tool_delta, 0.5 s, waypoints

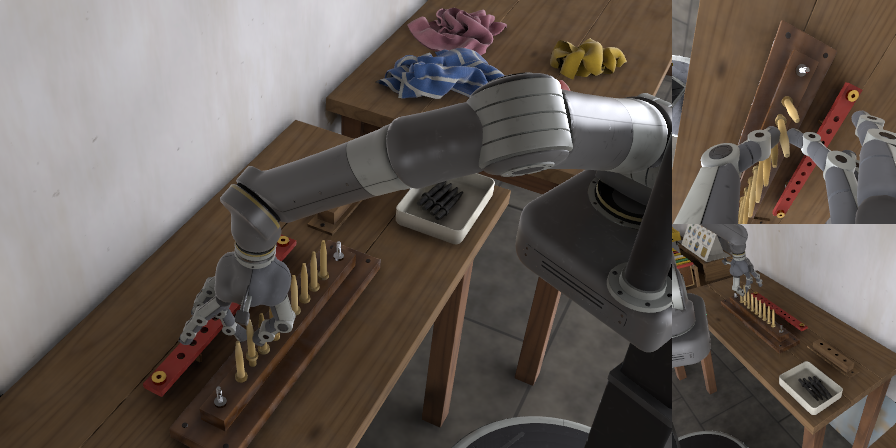R -130 1010 886, -10 99 2, -98 -10 16, 6, tips 0 -16 175, 30 97 176, 0 13 178, -30 95 176. Base. Camera 1965, 1 66 75, 100 -1 0

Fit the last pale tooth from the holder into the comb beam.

R500498518500500500494t500512495i500500500m500481492r500500500 B500500500
